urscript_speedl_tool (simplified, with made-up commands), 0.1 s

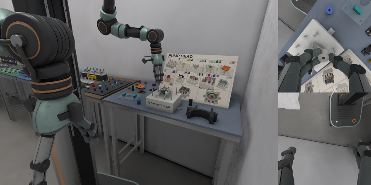R -147 237 236, 0 100 0, 30 0 95, 126, tips 0 -75 146, 12 74 147, -12 74 147. L 102 229 808, 8 100 1, -17 1 98, 13, tips 0 15 145, 12 -15 146, -12 -15 146. Base. Camera 374, -1 35 94, 100 2 0

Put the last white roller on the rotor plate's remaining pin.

right: speedl(in_tool([0.000, 0.000, 0.000, 0.00, 0.00, 0.00]), a=5)
right: rq_move(0)
right: set_thumb([0.000, 0.000, 0.000])
right: set_index([0.000, 0.000, 0.000])
right: set_middle([0.000, 0.000, 0.000])
left: speedl(in_tool([-0.004, -0.100, 0.064, -0.03, -0.06, 0.19]), a=5)
left: rq_move(255)
left: set_thumb([0.000, 0.000, 0.000])
left: set_index([0.000, 0.000, 0.000])
left: set_middle([0.000, 0.000, 0.000])
set_base([0.000, 0.000, 0.00])
